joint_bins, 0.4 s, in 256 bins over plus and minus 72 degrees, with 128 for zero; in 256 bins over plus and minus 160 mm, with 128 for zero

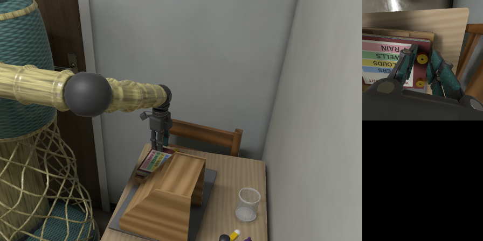R joints 97 -3 64 100 92 63 -77, 540 270 110, 1 0 -100, 3 100 0, 31. Torso joints 727. Camera 1123 -711 974, -37 75 -55, 88 47 5

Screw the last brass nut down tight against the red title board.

128 128 128 128 129 128 157 1 128
